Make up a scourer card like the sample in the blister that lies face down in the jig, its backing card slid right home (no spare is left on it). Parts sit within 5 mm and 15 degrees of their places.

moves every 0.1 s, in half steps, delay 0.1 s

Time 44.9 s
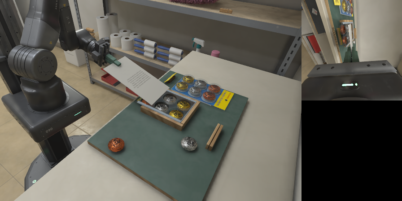C539 R464612443581525447521403486002e411507476

R431554553484502478500
R435552551486502478500
R442552547488502482500
R462544528492500488500
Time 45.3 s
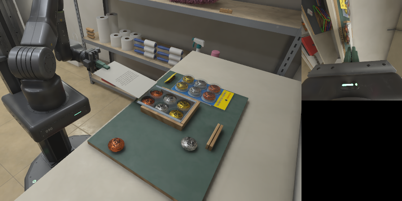C539 R449623454583506445505400496002e391530500

R482534512496500494500
R496522502
R500512498
hold
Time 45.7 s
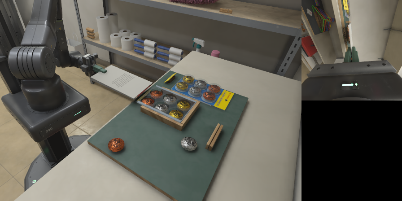C539 R447628456583503445502400498002e387538504

hold
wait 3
R502500496
hold
R502500496
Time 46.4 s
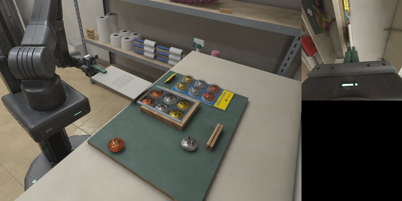C539 R447629456583503445502400498002e387538505

hold
hold
R506502494
R512506490502500498500
R516508488
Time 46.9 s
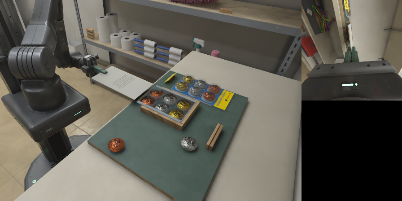C539 R448629455583503445502400498002e388539505

R514506488
R514504488
R514504488
R514502488
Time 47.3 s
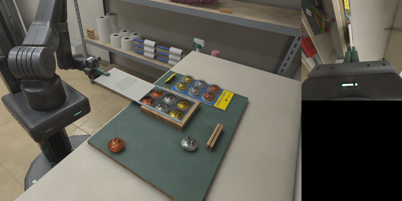C539 R451631453583502445501400498002e394542507

R512502488500500500500
hold
R502500496
hold
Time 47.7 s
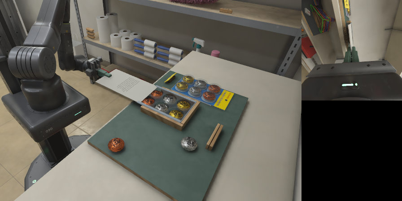C539 R453631452583502445501400498002e397543507

hold
R514502490500500498500
R528502480
R538504472
R542504466500500498500
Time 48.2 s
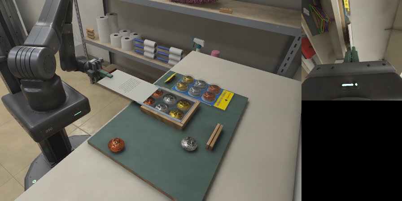C539 R456631450583501445500400499002e402544507

R550502461
R556500459
R558500457500500500500
R558500455
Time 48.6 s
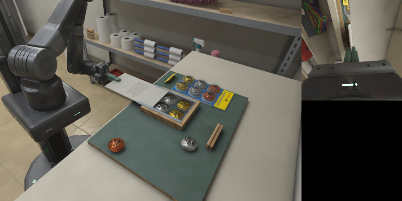C539 R467632443583500445500400499002e422546504

R558500455
R558500457
R558500457
R556500457
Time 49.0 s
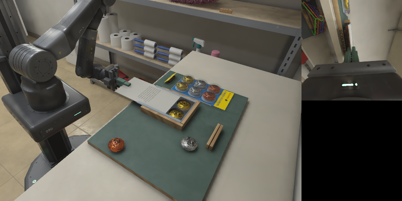C539 R480632434583500445500400499002e448547493

R550500463
R540500472
R528498480
R518498486
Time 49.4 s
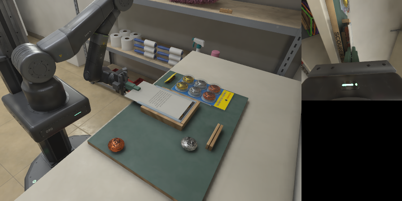C539 R491632427583500445500400499002e466547477

R508500492
hold
hold
R504500496500500500516
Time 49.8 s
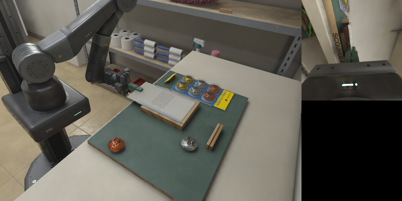C539 R493632425583500445500400500002e470547473

hold
hold
hold
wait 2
R494498500
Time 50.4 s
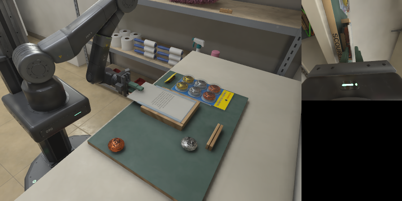C539 R493632425583500445500400499018e470547472

R482498510
R466500522500500500506
R446498537
R432494545500500500540
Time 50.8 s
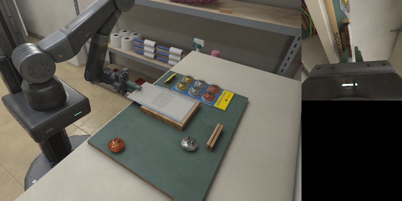C539 R490632427583500445500400499018e465547478

R425482549
R426470547500500500531
R442472537
R462480524
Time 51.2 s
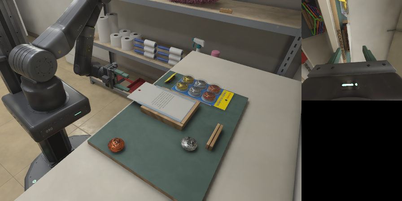C539 R474628437584500445500400500075e438543497

R482490512
R494496502
hold
hold
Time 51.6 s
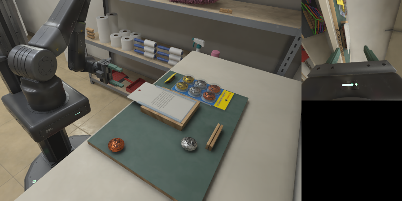C539 R469626441584500445500400500075e426540500

hold
hold
hold
hold
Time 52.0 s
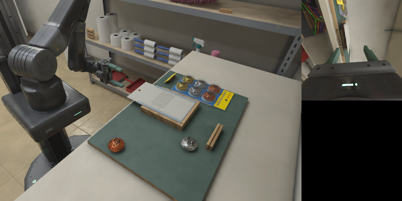C539 R469626441584500445500400500075e426540500

hold
hold
hold
hold
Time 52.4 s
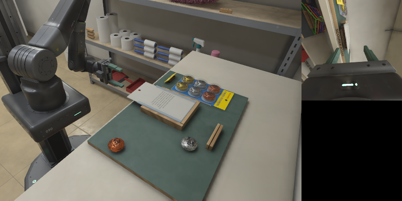C539 R469626441584500445500400500075e426540500

done
